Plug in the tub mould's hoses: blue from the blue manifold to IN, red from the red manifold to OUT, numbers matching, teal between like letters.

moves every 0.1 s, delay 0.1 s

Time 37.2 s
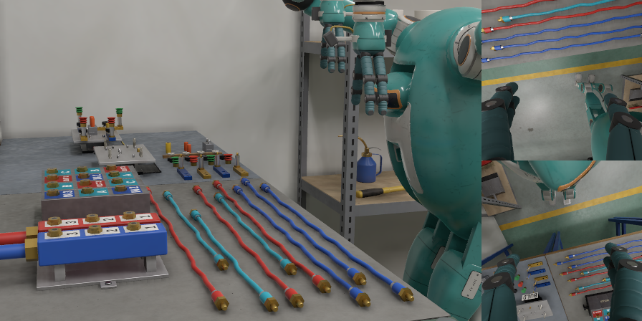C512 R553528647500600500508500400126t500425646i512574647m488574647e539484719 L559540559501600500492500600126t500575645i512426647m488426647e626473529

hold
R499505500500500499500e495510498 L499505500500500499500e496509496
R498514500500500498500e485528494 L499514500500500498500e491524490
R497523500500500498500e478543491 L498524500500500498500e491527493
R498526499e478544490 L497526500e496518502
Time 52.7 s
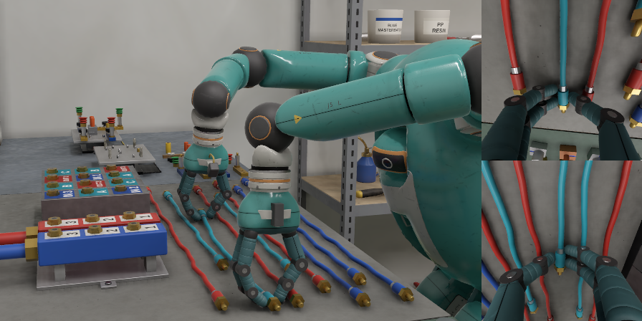C512 R480598576491599512404495471012t500482645i512512647m488512647e503529639 L510598471499599485596505529014t500518645i512486647m488488647e577520454

Rt500519491i500486493m500485493 Lt500495498i500504498m500505498
Rt500531483i500477488m500477487 Lt500481492i500514494m500515494
Rt500534480i500474486m500473485 L500511499499500500500t500469484i500523488m500524488
Lt500467481i500526487m500526486
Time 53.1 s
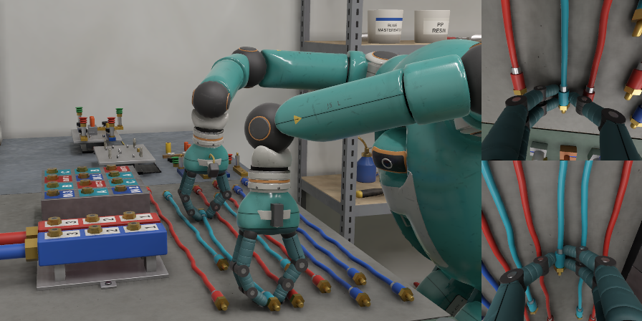C512 R480598576491599512404495471008t500484644i512510646m488510646e503529640 L510598471499599485596505529011t500517644i512488646m488489646e577520454

L500509499
R499500499 L500505500t500469482
R499495499 L500500500
R499489498 L500494501
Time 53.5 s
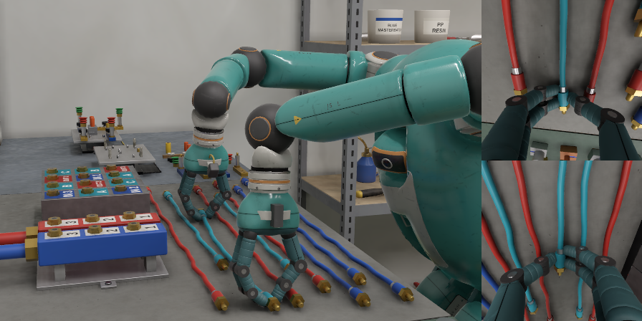C512 R480598576491599513404495471008t500485644i512510646m488510646e503529640 L510598471499599484596506529009t500515643i512489645m488490645e577520454

R500486498 L500488502
R501490498 L500490502t500474486i500522489m500521489
L500496501t500479490i500518491m500517492
hold
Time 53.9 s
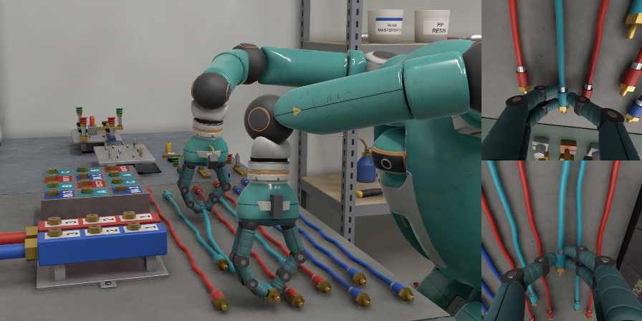C512 R480593575491599513404495471007t500485644i512510646m488510646e503527639 L510595471499599484596506528009t500515643i512488646m488490645e578519454

Lt500478490
hold
hold
L500501501
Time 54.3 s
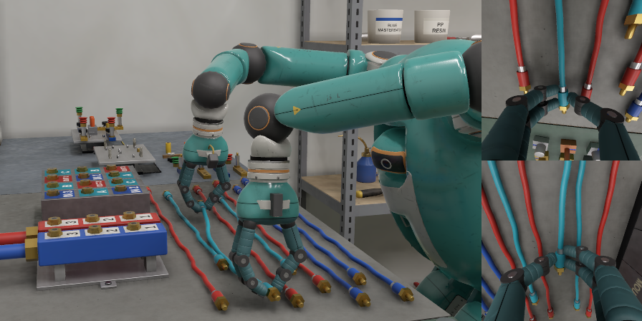C512 R480593575491599513404495471007t500485644i512510646m488510646e503526639 L510595471499599484596506528009t500516644i512488646m488490645e578519454

R501501500
L500501501
hold
hold
R498492501498505503500 L497492504500495504500
